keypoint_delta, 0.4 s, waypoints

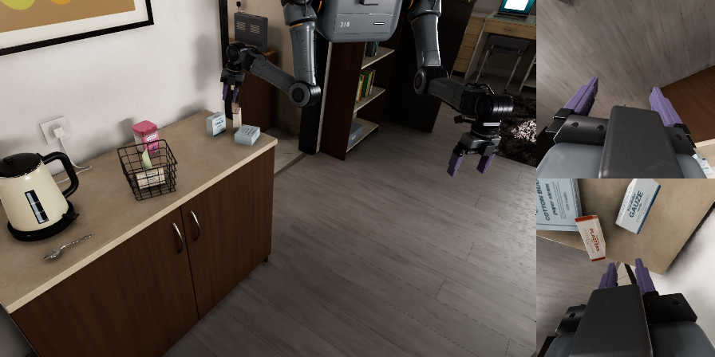R -161 642 1487, -19 98 -2, -98 -19 7, 34. L 627 605 892, 0 100 0, -98 0 -19, 94. Base. Camera 776, 1 59 81, 100 -2 0

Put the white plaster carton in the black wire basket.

R534492477522501472479495480 L500500500 B500500500
